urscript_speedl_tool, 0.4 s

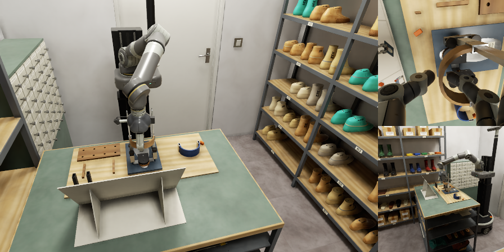R -191 675 873, -1 100 10, -12 -10 99, 20, tips 0 -23 176, 30 119 162, 0 20 178, -30 123 158. Base. Camera 858, 2 55 84, 100 -4 0

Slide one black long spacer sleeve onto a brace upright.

speedl(in_tool([0.000, 0.002, -0.024, 0.00, 0.00, 0.00]), a=5)
rq_move(222)
set_thumb([0.000, 0.000, 0.000])
set_index([0.000, -0.008, 0.007])
set_middle([0.000, 0.000, 0.000])
set_ring([0.000, 0.000, 0.000])
set_base([0.000, 0.000, 0.000])
